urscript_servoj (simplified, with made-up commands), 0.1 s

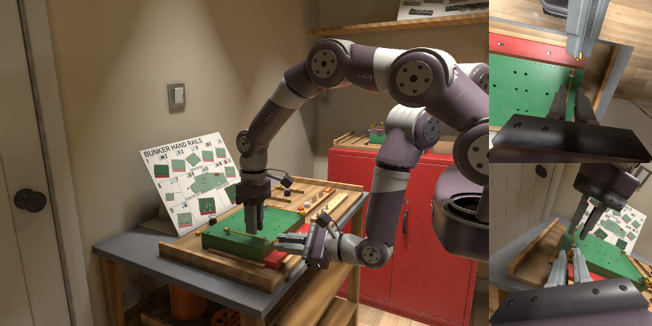R joints -60 58 48 63 59 -75 135, 466 135 86, 99 4 -16, 12 -81 57, 15. L joints -7 47 21 70 0 43 8, 544 135 111, 0 0 -100, -1 100 0, 20. Torso joints 770. Base. Camera 87 855 494, 54 -81 -24, -83 -55 -3
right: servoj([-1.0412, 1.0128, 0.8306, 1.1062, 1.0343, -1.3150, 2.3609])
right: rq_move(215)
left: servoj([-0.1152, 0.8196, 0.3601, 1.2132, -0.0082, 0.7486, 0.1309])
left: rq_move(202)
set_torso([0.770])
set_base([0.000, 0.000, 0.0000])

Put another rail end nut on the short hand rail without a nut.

right: servoj([-1.0613, 1.1156, 0.7941, 0.9945, 1.1257, -1.3767, 2.4140])
right: rq_move(254)
left: servoj([-0.1152, 0.8186, 0.3605, 1.2141, -0.0075, 0.7478, 0.1303])
set_base([0.000, 0.000, 0.0001])
